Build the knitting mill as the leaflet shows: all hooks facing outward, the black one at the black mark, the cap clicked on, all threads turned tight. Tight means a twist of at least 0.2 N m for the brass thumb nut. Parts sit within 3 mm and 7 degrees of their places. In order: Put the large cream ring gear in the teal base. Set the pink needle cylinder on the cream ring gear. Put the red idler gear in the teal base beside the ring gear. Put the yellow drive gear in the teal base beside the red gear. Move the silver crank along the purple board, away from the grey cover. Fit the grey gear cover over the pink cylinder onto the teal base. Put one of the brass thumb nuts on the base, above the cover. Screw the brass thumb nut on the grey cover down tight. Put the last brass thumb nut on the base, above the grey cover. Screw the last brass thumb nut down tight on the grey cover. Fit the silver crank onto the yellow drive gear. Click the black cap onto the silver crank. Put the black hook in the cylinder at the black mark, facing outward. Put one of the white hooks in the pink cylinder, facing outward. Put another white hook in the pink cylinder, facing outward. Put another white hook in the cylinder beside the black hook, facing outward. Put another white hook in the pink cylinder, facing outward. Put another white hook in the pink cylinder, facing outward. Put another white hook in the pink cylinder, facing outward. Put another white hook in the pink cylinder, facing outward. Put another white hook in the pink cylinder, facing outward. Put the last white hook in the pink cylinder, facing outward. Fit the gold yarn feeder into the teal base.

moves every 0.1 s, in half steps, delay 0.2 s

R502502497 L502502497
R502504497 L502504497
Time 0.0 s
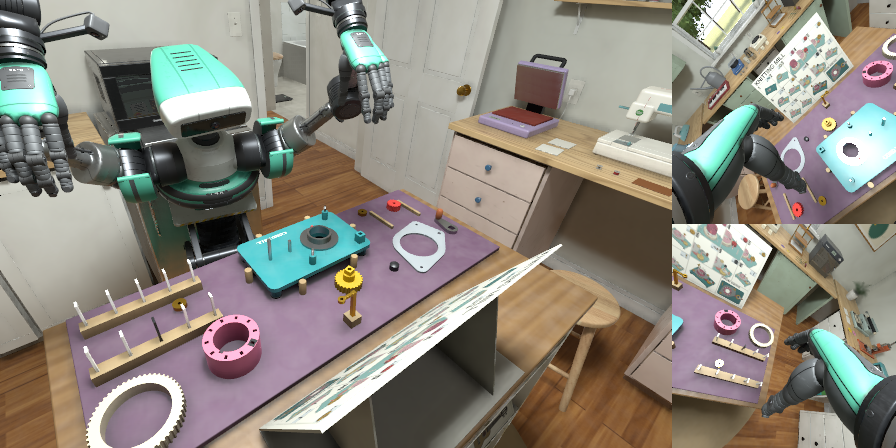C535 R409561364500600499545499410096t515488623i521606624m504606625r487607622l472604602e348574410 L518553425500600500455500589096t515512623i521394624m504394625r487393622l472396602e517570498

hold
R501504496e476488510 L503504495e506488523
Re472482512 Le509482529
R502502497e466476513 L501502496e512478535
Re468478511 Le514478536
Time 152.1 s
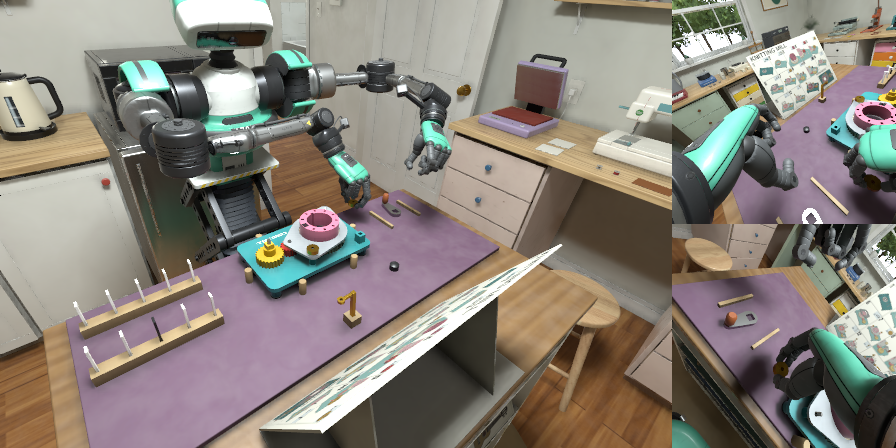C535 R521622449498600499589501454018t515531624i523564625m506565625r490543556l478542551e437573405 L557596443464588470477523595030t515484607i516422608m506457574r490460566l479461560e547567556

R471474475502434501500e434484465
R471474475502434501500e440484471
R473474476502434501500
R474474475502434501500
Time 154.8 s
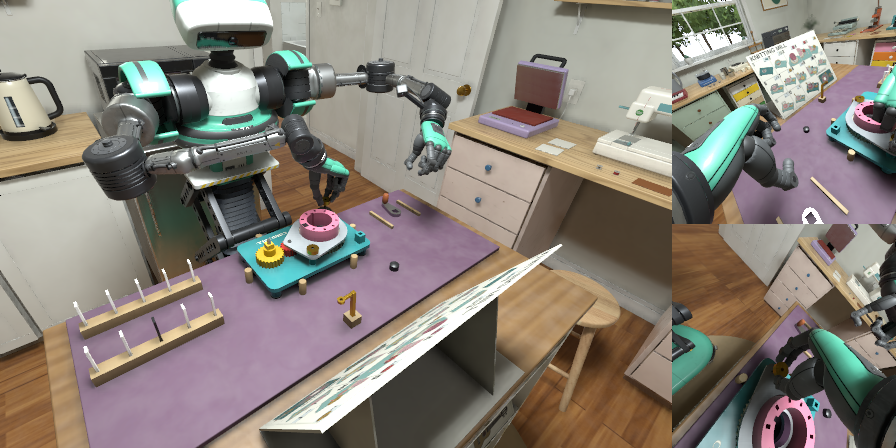C535 R503614436498600499566502575018t514531624i524562624m506564625r490543556l478542551e412578392 L557596443464588470477523595030t515484607i516422608m506457574r490460566l479461560e547567556

hold
hold
R501504498500502500500
R501504498501504498500
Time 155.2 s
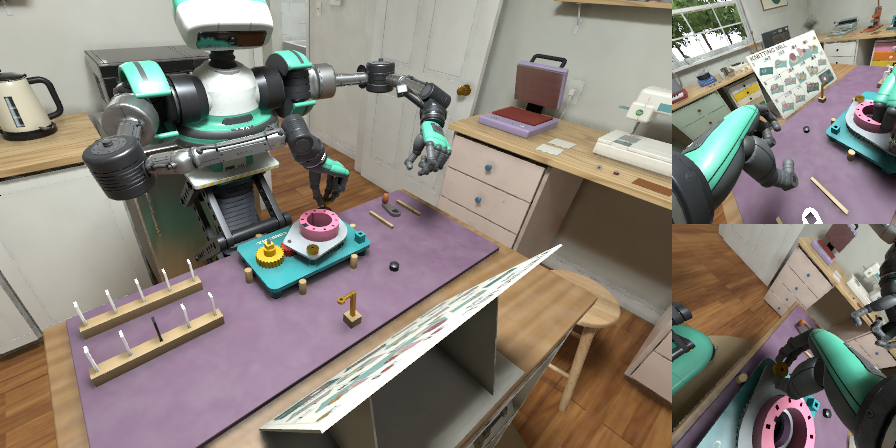C535 R503614436498600499566502575018t514531624i524563625m506564625r490543556l478542551e412578392 L557596443464588470477523595030t515484607i516422608m506457574r490460566l479461560e547567556

R501504498499506497500
R503504499499506497500t503518494
R503506499
hold
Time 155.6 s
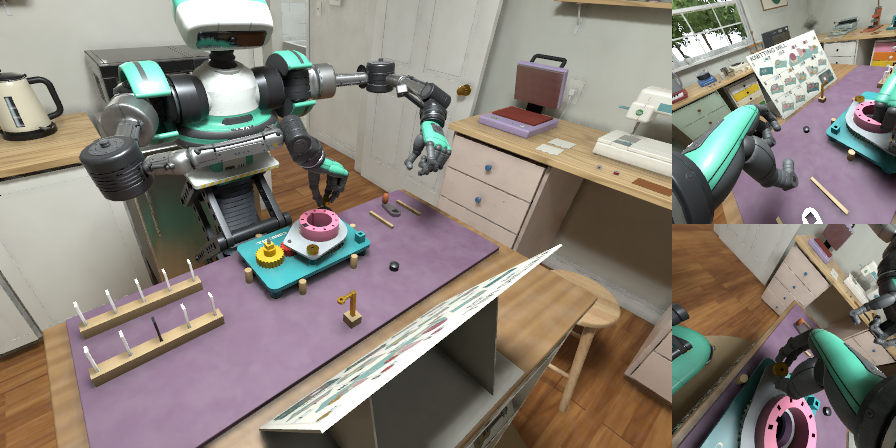C535 R502614436500600498568501573018t514531624i524563625m506564625r490543556l478542551e411578392 L557596443464588470477523595030t515484607i516422608m506457574r490460566l479461560e547567556

R502506497
R502508497
R502510497
R502508497
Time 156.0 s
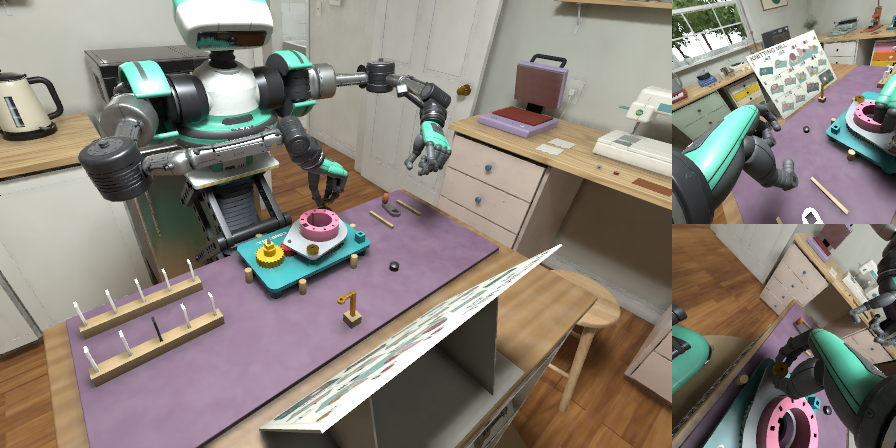C535 R502615436500600498569501573018t515531624i524563625m506564625r490543556l478542551e411578392 L557596443464588470477523595030t515484607i516422608m506457574r490460566l479461560e547567556

hold
hold
hold
R504506498
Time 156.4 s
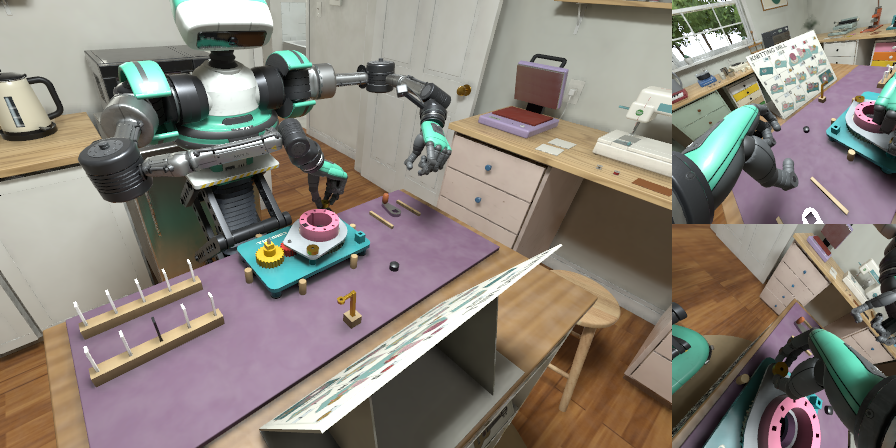C535 R502616436500600498569501573018t515531624i524563625m506564625r490543556l478542551e411579392 L557596443464588470477523595030t515484607i516422608m506457574r490460566l479461560e547567556

R504508498
R502510497
R502508497
hold
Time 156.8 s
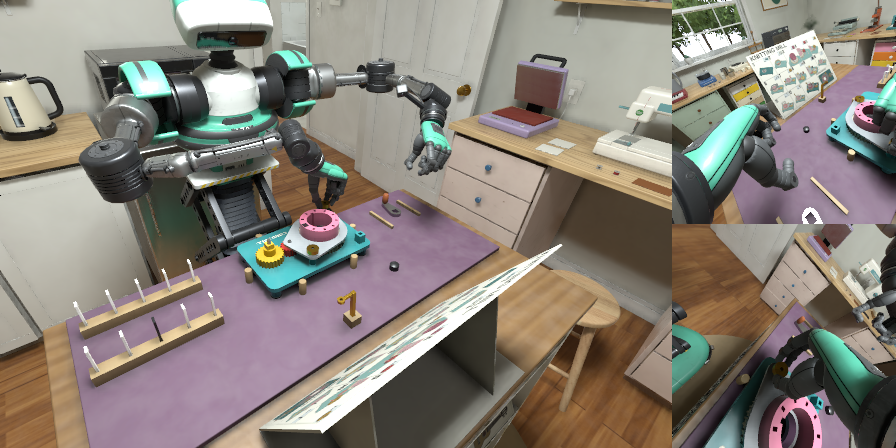C535 R502616436500600498569501573018t515531624i524563625m506564625r490543556l478542551e411579392 L557596443464588470477523595030t515484607i516422608m506457574r490460566l479461560e547567556

Ri498493497
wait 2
Rt501509497i499496499m500495498
Rt501500500i501500500m500499500
Rt500499500i501501500m500501500
Rt500499500i500502500m500502500
Rt500498500i500502500m500502500
Rt500498500i500503501m500503500
Rt500491500i500508501m500508500r500498504l500499503
